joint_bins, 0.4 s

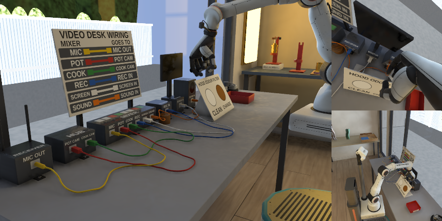R joints -27 17 88 -27 73 10, 573 272 186, -40 2 -92, 92 -1 -40, 13, tips 24 42 154, 25 91 156, 9 62 105, -14 57 94, -31 56 84. Torso joints 394. Base. Camera -231 1477 372, 64 -72 -25, -75 -66 0

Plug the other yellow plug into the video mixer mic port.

127 111 125 121 147 139 24 128 128 128 128 128 128 128 128 128 128 128 128 128 128 128 128 128 128 128
